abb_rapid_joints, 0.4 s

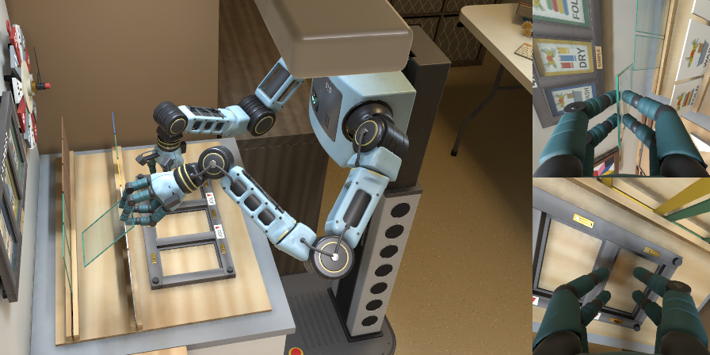R joints 31 -4 -25 87 4 -113 92, 509 -88 87, 9 -6 -99, 40 -91 9, 30, tips 19 -23 131, 19 23 131, -19 23 131, -19 -23 131. L joints 39 41 -30 115 21 -75 40, 622 227 292, 86 0 -51, -51 0 -86, 0, tips 19 7 129, 19 -8 129, -19 -7 129, -19 8 129. Torso joints 708. Base. Camera 628 1214 1233, -22 -72 -65, -97 24 6
T_ROB_R: MoveAbsJ [31.3,-4.0,-24.8,86.7,4.4,-113.4,91.7], vmax, fine, tool0;
T_ROB_R: g_MoveTo 30.3;
T_ROB_R: Set_thumb [18.6,-23.1,130.9];
T_ROB_R: Set_index [18.6,23.3,131.2];
T_ROB_R: Set_middle [-18.6,23.4,130.9];
T_ROB_R: Set_ring [-18.6,-22.9,131.1];
T_ROB_L: MoveAbsJ [38.7,40.7,-30.2,115.1,21.0,-74.8,40.0], vmax, fine, tool0;
T_ROB_L: g_MoveTo 0.0;
T_ROB_L: Set_thumb [18.6,7.4,128.8];
T_ROB_L: Set_index [18.6,-7.7,128.9];
T_ROB_L: Set_middle [-18.6,-6.6,129.3];
T_ROB_L: Set_ring [-18.6,8.3,129.0];
Set_torso [707.9];
Set_base [0.0,0.0,0.0];

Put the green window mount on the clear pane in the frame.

T_ROB_R: MoveAbsJ [34.9,2.0,-26.9,89.0,9.2,-111.9,75.0], vmax, fine, tool0;
T_ROB_R: Set_thumb [18.6,-22.6,130.9];
T_ROB_R: Set_index [18.6,23.6,131.1];
T_ROB_R: Set_middle [-18.6,23.5,130.9];
T_ROB_R: Set_ring [-18.6,-22.5,131.1];
T_ROB_L: MoveAbsJ [34.4,38.7,-36.6,135.0,12.4,-91.5,50.4], vmax, fine, tool0;
T_ROB_L: Set_thumb [18.6,3.7,127.6];
T_ROB_L: Set_index [18.6,-2.6,126.8];
T_ROB_L: Set_middle [-18.6,0.1,126.5];
T_ROB_L: Set_ring [-18.6,0.4,125.5];
Set_torso [708.8];
